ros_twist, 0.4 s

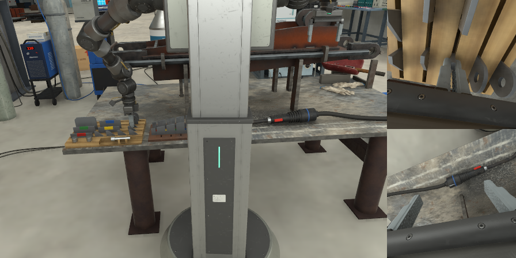R 356 -462 463, 0 0 -100, 0 100 0, 110. L 369 461 44, 0 0 -100, 99 14 0, 5. Base. Camera -1046 3 678, 90 8 -42, 7 -100 -4

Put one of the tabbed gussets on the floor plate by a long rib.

right_twist: {linear: {x: 0.000, y: 0.000, z: 0.000}, angular: {x: 0.00, y: 0.00, z: 0.00}}
right_gripper: {position: 0.110}
left_twist: {linear: {x: 0.002, y: -0.001, z: 0.048}, angular: {x: 0.00, y: 0.00, z: 0.00}}
left_gripper: {position: 0.000}
cmd_vel: {linear: {x: 0.000, y: 0.000}, angular: {z: 0.000}}
